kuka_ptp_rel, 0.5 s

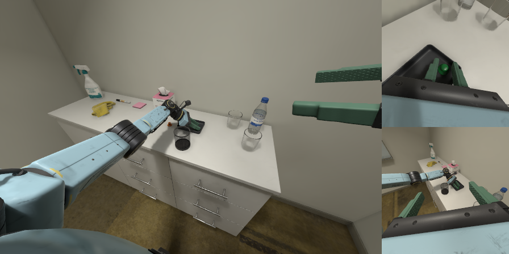R joints 60 43 -22 136 -96 69 8, 367 -82 411, 44 84 -31, 90 -40 18, 110. L joints 59 20 -32 30 -93 66 -77, 669 223 31, 37 -68 -63, -88 -48 0, 32. Torso joints 250. Camera 101 33 495, 73 30 -62, 38 -93 0

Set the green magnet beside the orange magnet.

L: PTP_REL {A1 -0.19, A2 0.49, A3 -0.09, A4 1.39, A5 -0.06, A6 0.23, A7 1.02}
L: GRIP(13.8)
